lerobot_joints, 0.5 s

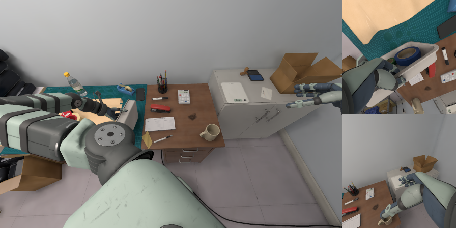R joints 143 44 60 113 32 -12 14, 501 -49 540, -5 75 -66, 100 -2 -9, 81, tips 13 -10 103, 18 89 104, 3 90 105, -11 90 102. L joints 67 128 67 108 21 -29 54, 214 517 201, 88 -39 -29, 30 -3 95, 0, tips 12 -34 103, 17 -44 105, 3 -42 104, -11 -41 102. Torso joints 825. Camera 103 50 797, 40 37 -84, 68 -73 0
{"right_j1.pos": 143.3, "right_j2.pos": 44.4, "right_j3.pos": 59.6, "right_j4.pos": 112.7, "right_j5.pos": 31.9, "right_j6.pos": -11.5, "right_j7.pos": 13.7, "right_grip.pos": 100, "right_thumb_x.pos": 12.5, "right_thumb_y.pos": -10.3, "right_thumb_z.pos": 103.3, "right_index_x.pos": 17.8, "right_index_y.pos": 89.0, "right_index_z.pos": 104.3, "right_middle_x.pos": 3.3, "right_middle_y.pos": 89.6, "right_middle_z.pos": 105.3, "right_ring_x.pos": -10.6, "right_ring_y.pos": 89.9, "right_ring_z.pos": 102.2, "left_j1.pos": 66.8, "left_j2.pos": 127.9, "left_j3.pos": 67.3, "left_j4.pos": 107.9, "left_j5.pos": 21.3, "left_j6.pos": -29.3, "left_j7.pos": 54.3, "left_grip.pos": 0, "left_thumb_x.pos": 11.7, "left_thumb_y.pos": -34.4, "left_thumb_z.pos": 103.2, "left_index_x.pos": 17.1, "left_index_y.pos": -44.1, "left_index_z.pos": 104.6, "left_middle_x.pos": 2.9, "left_middle_y.pos": -42.5, "left_middle_z.pos": 103.7, "left_ring_x.pos": -10.5, "left_ring_y.pos": -40.9, "left_ring_z.pos": 101.9, "t1.pos": 824.6}

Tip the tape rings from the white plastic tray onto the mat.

{"right_j1.pos": 143.3, "right_j2.pos": 44.4, "right_j3.pos": 59.6, "right_j4.pos": 112.7, "right_j5.pos": 31.9, "right_j6.pos": -11.5, "right_j7.pos": 13.7, "right_grip.pos": 100, "right_thumb_x.pos": 12.5, "right_thumb_y.pos": -10.3, "right_thumb_z.pos": 103.3, "right_index_x.pos": 17.8, "right_index_y.pos": 89.0, "right_index_z.pos": 104.3, "right_middle_x.pos": 3.3, "right_middle_y.pos": 89.6, "right_middle_z.pos": 105.3, "right_ring_x.pos": -10.6, "right_ring_y.pos": 89.9, "right_ring_z.pos": 102.2, "left_j1.pos": 78.2, "left_j2.pos": 130.7, "left_j3.pos": 52.4, "left_j4.pos": 105.7, "left_j5.pos": 9.2, "left_j6.pos": -30.0, "left_j7.pos": 48.1, "left_grip.pos": 0, "left_thumb_x.pos": 14.6, "left_thumb_y.pos": -66.2, "left_thumb_z.pos": 83.9, "left_index_x.pos": 16.1, "left_index_y.pos": -21.2, "left_index_z.pos": 91.6, "left_middle_x.pos": 4.4, "left_middle_y.pos": -32.0, "left_middle_z.pos": 97.3, "left_ring_x.pos": -9.7, "left_ring_y.pos": -36.3, "left_ring_z.pos": 99.7, "t1.pos": 824.6}
